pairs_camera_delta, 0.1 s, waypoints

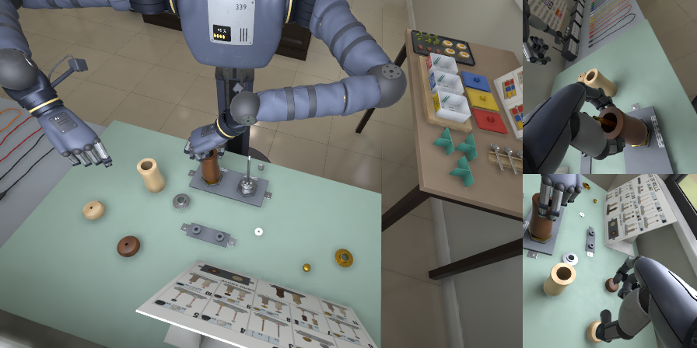R -392 -39 611, -8 55 83, 77 57 -29, 29, tips 16 16 107, 16 78 107, 6 43 74, -10 40 66, -21 39 59. L -152 -54 716, -8 54 84, 100 3 7, 44, tips 16 -16 124, 24 -76 125, 6 -75 125, -10 -43 56, -22 -42 51. Base. Camera 711, 9 -55 -83

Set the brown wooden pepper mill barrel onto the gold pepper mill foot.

R: position x=+0 y=+0 z=+0 rotation rx=+0.6 ry=-0.1 rz=-0.7 grip=+1 thumb thumb_x=+0 thumb_y=-1 thumb_z=+0 index index_x=+0 index_y=+1 index_z=+0 middle middle_x=+0 middle_y=+0 middle_z=+0 ring ring_x=+0 ring_y=+0 ring_z=+0 little little_x=+0 little_y=+0 little_z=+0 | L: position x=+0 y=+0 z=+0 rotation rx=-0.5 ry=-0.5 rz=+0.2 grip=-14 thumb thumb_x=+2 thumb_y=-21 thumb_z=-4 index index_x=-1 index_y=+11 index_z=-2 middle middle_x=+0 middle_y=+10 middle_z=-3 ring ring_x=+0 ring_y=+0 ring_z=+0 little little_x=+0 little_y=+0 little_z=+0 | base forward=+0 left=+0 turn_left=+0.0
